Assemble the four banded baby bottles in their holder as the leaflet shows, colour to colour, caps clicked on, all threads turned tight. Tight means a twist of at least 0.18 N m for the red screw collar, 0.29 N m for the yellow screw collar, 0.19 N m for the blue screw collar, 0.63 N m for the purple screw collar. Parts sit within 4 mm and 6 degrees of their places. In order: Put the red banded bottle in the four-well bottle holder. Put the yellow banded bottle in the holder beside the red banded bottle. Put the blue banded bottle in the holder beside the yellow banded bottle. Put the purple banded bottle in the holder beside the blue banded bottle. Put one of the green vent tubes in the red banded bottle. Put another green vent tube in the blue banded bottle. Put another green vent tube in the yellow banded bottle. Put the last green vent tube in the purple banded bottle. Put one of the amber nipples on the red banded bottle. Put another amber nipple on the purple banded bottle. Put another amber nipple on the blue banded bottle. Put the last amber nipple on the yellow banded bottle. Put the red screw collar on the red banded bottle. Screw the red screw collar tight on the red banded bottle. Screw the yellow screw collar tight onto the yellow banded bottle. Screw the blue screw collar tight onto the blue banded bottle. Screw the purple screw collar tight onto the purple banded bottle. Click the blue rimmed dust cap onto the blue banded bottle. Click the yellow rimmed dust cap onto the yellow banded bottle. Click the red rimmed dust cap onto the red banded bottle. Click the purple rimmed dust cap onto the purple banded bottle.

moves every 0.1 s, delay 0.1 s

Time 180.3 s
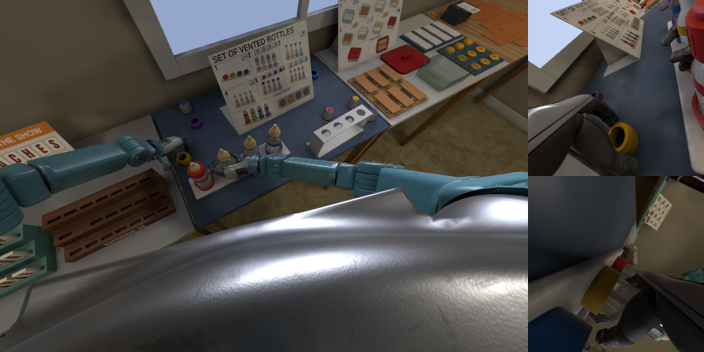C565 R460646333435527571426500432057t515511624i521584626m504581626e566597289 L419656341500600500472500404069t516495625i521412626m504411625e390564264

Rt500504500i500495500m500494500
Rt500504500i500495500m500494500
Rt500504500i500495500m500494500
Rt500504500i500495500m500494500
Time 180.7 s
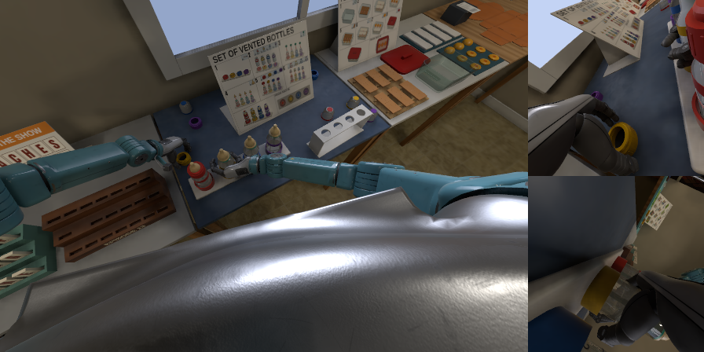C565 R460646333435527571426500433045t515516624i521578626m504574626e566597289 L419656341500600500472500404069t516495625i521412626m504411625e390564264

Rt500504500i500494500m500494500
Rt500504500i500494500m500494500
Rt500504500i500494500m500494500
Rt499500500i500499500m500494500 Lt500498500i500501500m500503500
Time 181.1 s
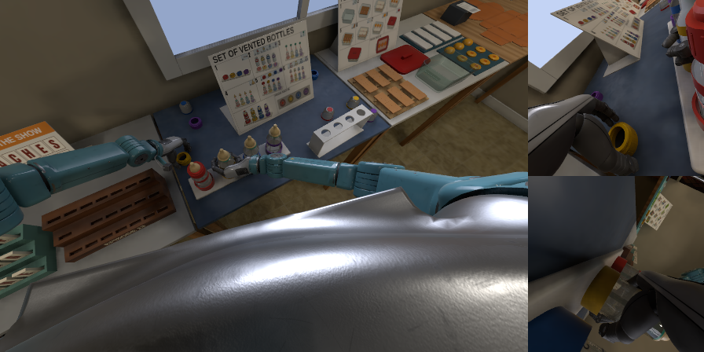C565 R460646333435527571426500433033t515520624i521571626m504566626e566597289 L419656341500600500472500404069t516495625i521412626m504411625e390564264

Rt500499500m500494500 Lt500496500i500503500m500505500
Rm500494500 Lt499496500m500505500
Rm500494500 Lt499496500i500503500m500505500
Rm500494499 Lt500496500i500504500m500505500
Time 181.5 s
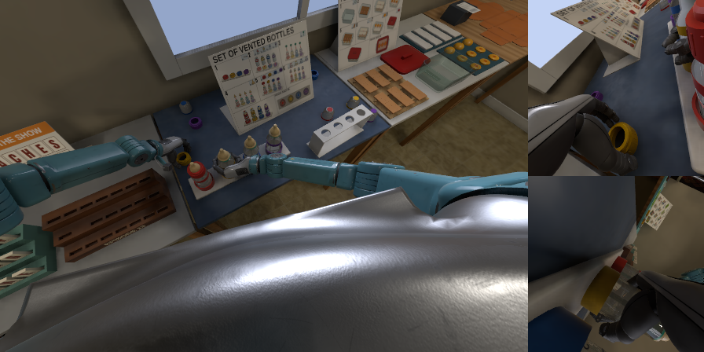C565 R460646333435527571426500433030t515520624i521570626m504559626e566597289 L419656341500600500472500404062t515492625i521414626m504416626e390564264

Rt500506499i500496499m500498499 Lt500496500i500504500m500505500
Rt501517497i500489498m500497498 Lt500496500i500504500m500505500
Rt502526493i499484495m501495496 Lt500496500i500504500m500505500
Rt502526492i499484495m501492496 Lt500496500i500505500m500505500
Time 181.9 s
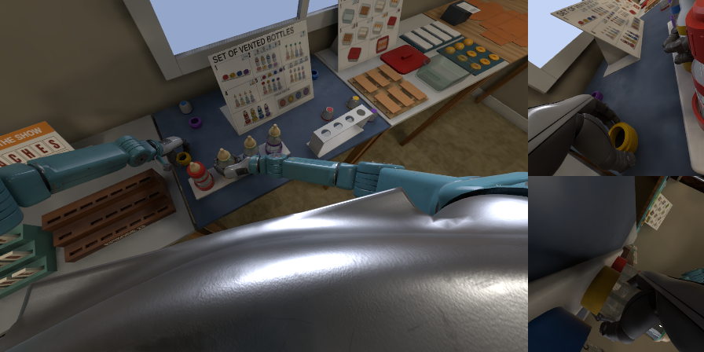C565 R460646333435527571426500433022t515524624i521567625m504554625e566597289 L419656341500600500472500404053t515488625i521419626m504422626e390564264

Rt502522494i499487496 Lt500501500i500505500m500500499
Li500506500
Rm500496498 Lt500499500i500501500m500501500
Lt500491499i500504499m500504500
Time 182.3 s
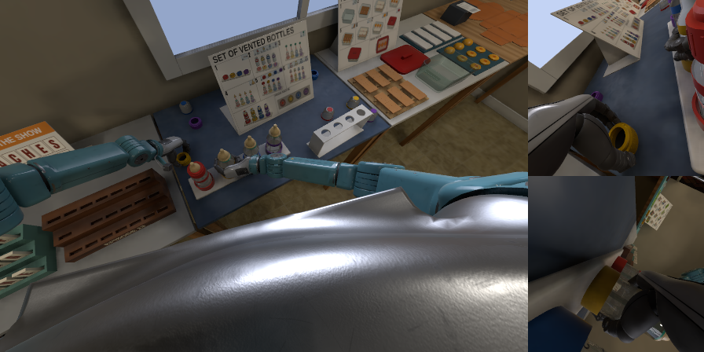C565 R460646333435527571426500433014t516528623i521562623m505551623e566597289 L419656341500600500472500404051t515489625i521424626m504423625e390564264

Lt501483498i500508498m500506499
L500497500t501479497i500512497m500507498
L501483500500498500500
Rt502522493m500497499 L502465499500496500500t501480497i499512498m500508498
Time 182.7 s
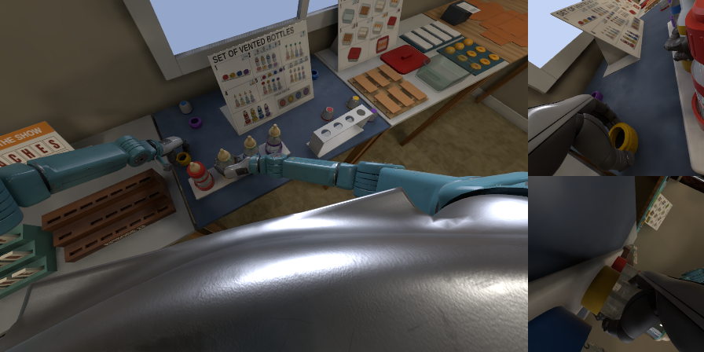C565 R460646333435527571426500433014t516528623i520562623m505551622e566597289 L419656341500600500472500404047t515487624i521425625m504424625e390564264

R500500500 L507451498500493500500
L515444496500491500500e484479491
L526445493500490500500e490482496
L537451489500489500500e497488502
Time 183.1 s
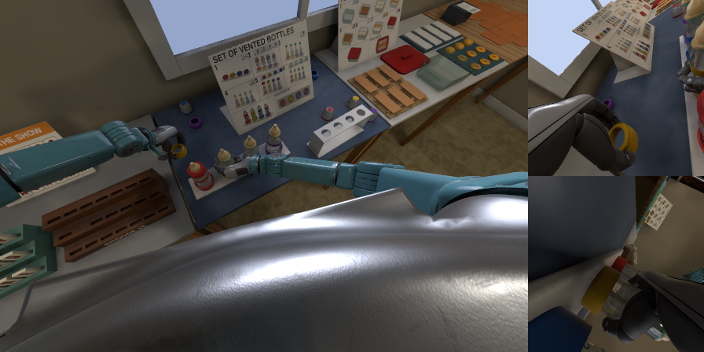C565 R461646333435527571426500433013t516528622i520562623m505551622e566597289 L422637340500600500481500402047t515487624i521425625m504425625e383558260

L546461486499489500500e506496510
L552467485499489500500e514500519
L554472485499489500500e520502525
L554474485500489500500e526503528
